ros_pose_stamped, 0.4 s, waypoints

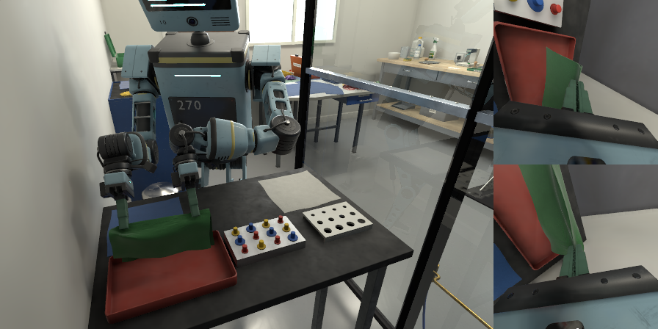R 647 -73 178, 62 27 -74, 68 28 67, 2. L 581 90 179, 62 28 -74, 68 29 68, 2. Base. Camera 1182 301 629, -89 -11 -45, -11 99 -2
right_pose: {position: {x: 0.6467, y: -0.0734, z: 0.1783}, orientation: {x: 0.519, y: 0.775, z: 0.304, w: 0.196}}
right_gripper: {position: 0.0022}
left_pose: {position: {x: 0.5808, y: 0.0899, z: 0.1787}, orientation: {x: 0.512, y: 0.779, z: 0.308, w: 0.192}}
left_gripper: {position: 0.0022}
base: {forward: 0.0000, left: 0.0000, turn_left: 0.000}

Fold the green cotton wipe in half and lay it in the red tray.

right_pose: {position: {x: 0.6876, y: -0.0557, z: 0.1633}, orientation: {x: 0.486, y: 0.784, z: 0.329, w: 0.201}}
right_gripper: {position: 0.0030}
left_pose: {position: {x: 0.6104, y: 0.1052, z: 0.1633}, orientation: {x: 0.479, y: 0.788, z: 0.333, w: 0.198}}
left_gripper: {position: 0.0030}
